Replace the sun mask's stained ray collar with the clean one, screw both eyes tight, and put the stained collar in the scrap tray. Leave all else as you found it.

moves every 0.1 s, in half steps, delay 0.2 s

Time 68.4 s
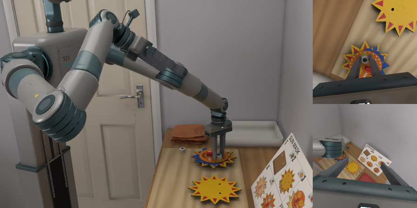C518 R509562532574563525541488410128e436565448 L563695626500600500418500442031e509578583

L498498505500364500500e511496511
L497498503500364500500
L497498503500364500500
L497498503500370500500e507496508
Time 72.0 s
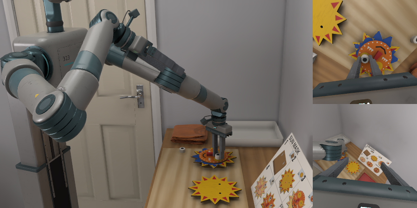C518 R509562532574563525541488410128e435565448 L563695626500600500433500574031e507581582

L499498503500364500500e510490509
L499498503500364500500
L499498503500364500500
L499498503500364500500e507494508
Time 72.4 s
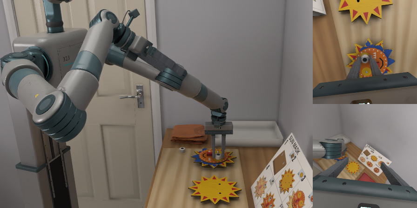C518 R509562532574563525541488410128e436565448 L563695626500600500400500500031e508579582

L499498503500364500500
L499498503500364500500
L499498503500364500500e507498508
L499498503500364500500
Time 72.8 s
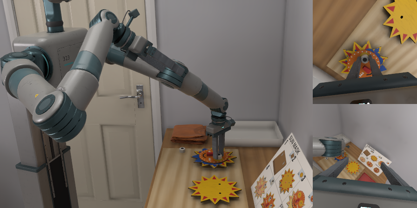C518 R509562532574563525541488410128e435565448 L563695626500600500433500426031e509577583

L499498503500364500500
L499498503500364500500e507498508
L499498503500372500500
L499498503502410499500
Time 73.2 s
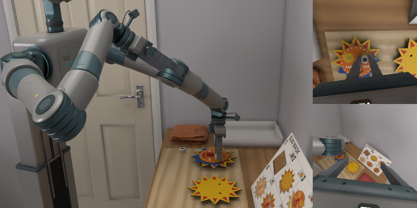C518 R509562532574563525541488410128e435565448 L563695626500600500509500400031e510576584

L499496503502454499500
L499492503
L499486503500498500500
L500486504
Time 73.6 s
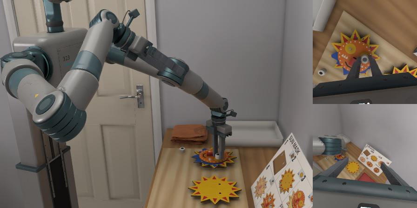C518 R509562532574563525541488410128e435565448 L563695626500600500556500417031e510575584

hold
hold
L498498501
hold
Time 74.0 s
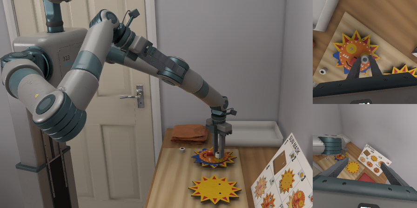C518 R509562532574563525541488410128e436565448 L563693626500600500556500417031e510574584

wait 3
L496498500
hold
L498498501
hold
hold
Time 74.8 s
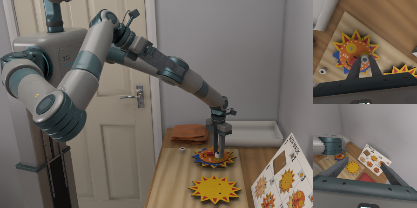C518 R509562532574563525541488410128e435565448 L563693626500600500556500417031e510574583

hold
L480486510500502500500
L459474520500506500500e495472487
L428474535500510500500
L402488547500514500500
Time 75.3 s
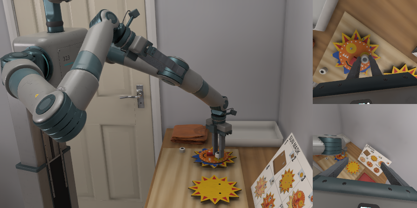C518 R509562532574563525541488410128e435565448 L562693626500600500556500417031e510574583

L385500557500516500500
L379504560501516502500
L379504560501516502500
L383506558499516503500
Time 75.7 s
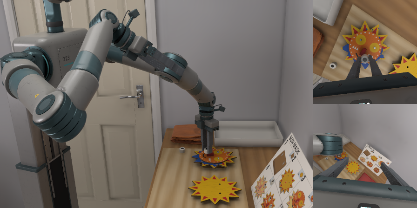C518 R509562532574563525541488410128e436565448 L548690633501600500549500413031e508570580

L391520555501514502500
L405538548501514502500
L436556534500510500500
L469560519500506500500
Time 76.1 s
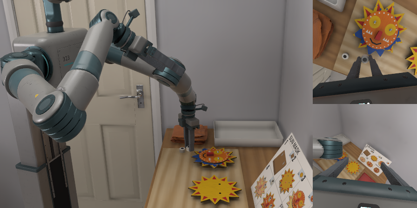C518 R509562532574563525541488410128e436565448 L527692643500600500541500409031e506575578

L490550506
L498536501500502500500
hold
hold
